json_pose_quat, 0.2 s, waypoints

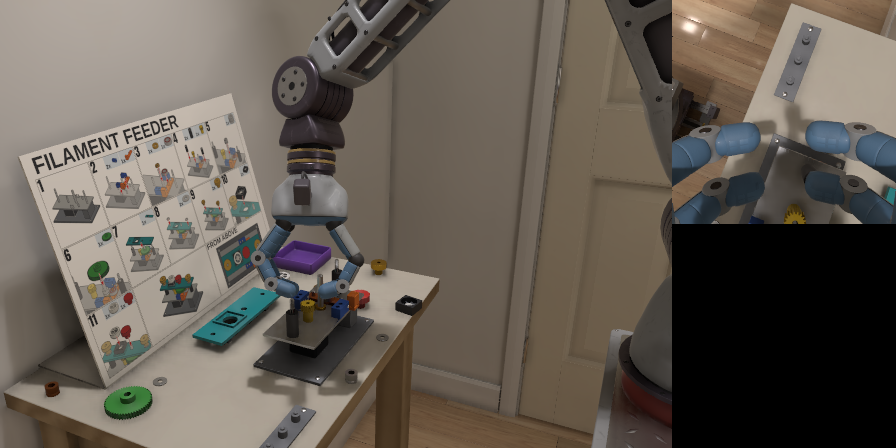R 729 157 120, -16 38 -91, 92 38 0, 26, tips 18 -21 130, 18 21 130, -18 21 131, -18 -21 131. Base. Camera 396 762 495, 41 -83 -37, -90 -44 -1
{"arm": {"position": [0.729, 0.157, 0.120], "rotation": [0.175, -0.542, -0.813, -0.118], "gripper": 0.026, "thumb": [0.018, -0.021, 0.130], "index": [0.018, 0.021, 0.130], "middle": [-0.018, 0.021, 0.131], "ring": [-0.018, -0.021, 0.131]}, "base": [0.000, 0.000, 0.000]}

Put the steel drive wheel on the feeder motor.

{"arm": {"position": [0.703, 0.151, 0.107], "rotation": [0.157, -0.420, -0.891, -0.072]}}
